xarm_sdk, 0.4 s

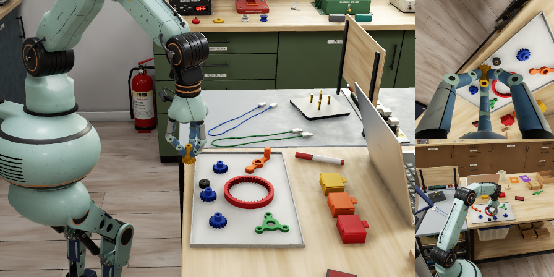R -192 -568 1004, -1 0 -100, 67 -74 -1, 11, tips 0 -14 146, 11 6 146, -12 6 146. Base. Camera -1128 -1081 1621, 79 39 -48, 44 -90 0
arm.set_servo_cartesian([-192.2, -568.0, 1004.4, -179.7, 0.5, 42.0])
arm.set_gripper_position(66)
arm.move_thumb(0.0, -14.3, 146.1)
arm.move_index(11.4, 6.3, 146.2)
arm.move_middle(-11.6, 6.4, 146.5)
base.move(0.0, 0.0, 0.0)

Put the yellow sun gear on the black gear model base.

arm.set_servo_cartesian([-190.1, -567.6, 1005.1, -179.6, 0.6, 42.0])
arm.set_gripper_position(0)
arm.move_thumb(0.0, -3.3, 140.8)
arm.move_index(-1.9, -2.6, 138.2)
arm.move_middle(4.2, -1.0, 137.5)
base.move(48.9, 6.6, 0.0)
